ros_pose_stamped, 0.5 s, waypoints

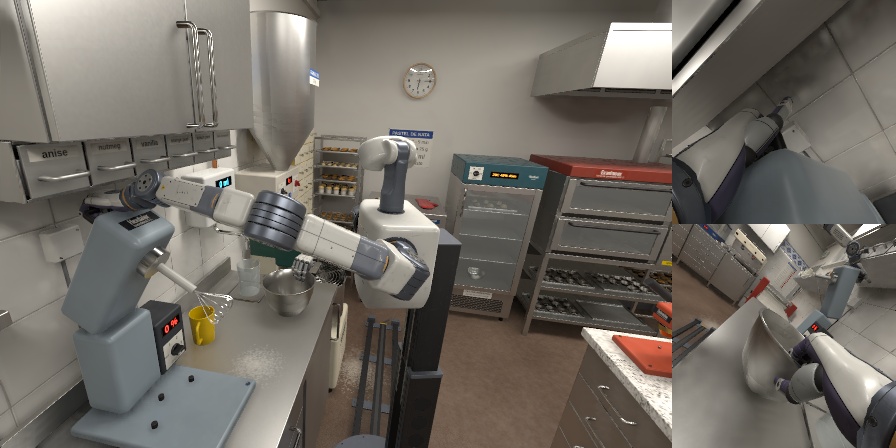R 302 -448 109, 23 43 -87, 31 82 49, 0, tips 15 37 123, 21 51 124, 4 50 124, -13 50 122, -28 53 109. L 805 76 552, 48 -16 -86, -83 24 -51, 0, tips 65 -95 79, 22 -39 58, 5 -41 52, -13 -42 48, -28 -41 66. Base. Camera 306 889 845, -10 -94 -32, -99 9 5
right_pose: {position: {x: 0.3017, y: -0.4482, z: 0.1094}, orientation: {x: 0.182, y: 0.950, z: 0.243, w: 0.075}}
right_gripper: {position: 0.0000}
right_thumb: {thumb_x: 0.0153, thumb_y: 0.0371, thumb_z: 0.1229}
right_index: {index_x: 0.0207, index_y: 0.0509, index_z: 0.1242}
right_middle: {middle_x: 0.0037, middle_y: 0.0501, middle_z: 0.1241}
right_ring: {ring_x: -0.0128, ring_y: 0.0499, ring_z: 0.1218}
right_little: {little_x: -0.0276, little_y: 0.0528, little_z: 0.1089}
left_pose: {position: {x: 0.8052, y: 0.0757, z: 0.5524}, orientation: {x: -0.576, y: 0.774, z: -0.216, w: 0.149}}
left_gripper: {position: 0.0000}
left_thumb: {thumb_x: 0.0651, thumb_y: -0.0952, thumb_z: 0.0790}
left_index: {index_x: 0.0223, index_y: -0.0393, index_z: 0.0577}
left_middle: {middle_x: 0.0047, middle_y: -0.0409, middle_z: 0.0525}
left_ring: {ring_x: -0.0125, ring_y: -0.0420, ring_z: 0.0483}
left_little: {little_x: -0.0284, little_y: -0.0415, little_z: 0.0659}
base: {forward: 0.0000, left: 0.0000, turn_left: 0.000}

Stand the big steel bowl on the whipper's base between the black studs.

right_pose: {position: {x: 0.3039, y: -0.4493, z: 0.1285}, orientation: {x: 0.188, y: 0.949, z: 0.243, w: 0.075}}
right_thumb: {thumb_x: 0.0185, thumb_y: 0.0642, thumb_z: 0.1105}
right_index: {index_x: 0.0189, index_y: 0.0343, index_z: 0.1160}
right_middle: {middle_x: 0.0049, middle_y: 0.0412, middle_z: 0.1202}
right_ring: {ring_x: -0.0119, ring_y: 0.0438, ring_z: 0.1191}
right_little: {little_x: -0.0266, little_y: 0.0508, little_z: 0.1089}
left_pose: {position: {x: 0.8106, y: 0.0744, z: 0.5501}, orientation: {x: -0.580, y: 0.773, z: -0.205, w: 0.153}}
left_thumb: {thumb_x: 0.0643, thumb_y: -0.0954, thumb_z: 0.0794}
left_index: {index_x: 0.0225, index_y: -0.0422, index_z: 0.0579}
left_middle: {middle_x: 0.0047, middle_y: -0.0424, middle_z: 0.0527}
left_ring: {ring_x: -0.0130, ring_y: -0.0431, ring_z: 0.0471}
left_little: {little_x: -0.0285, little_y: -0.0425, little_z: 0.0648}
base: {forward: 0.0001, left: 0.0002, turn_left: -0.001}
